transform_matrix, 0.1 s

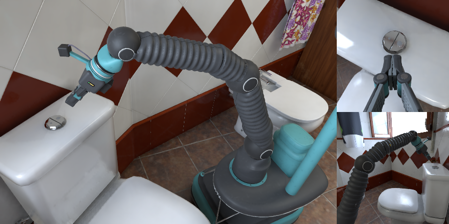R 747 -89 871, 62 -25 -74, -38 -93 0, 0. Camera 723 511 1307, -31 -69 -65, -93 37 5
matrix: 0.689 -0.378 0.619 0.747 -0.280 -0.926 -0.254 -0.089 0.669 0.002 -0.743 0.871; gripper: 0.000

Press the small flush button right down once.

matrix: 0.688 -0.378 0.620 0.757 -0.279 -0.926 -0.255 -0.092 0.670 0.002 -0.742 0.865
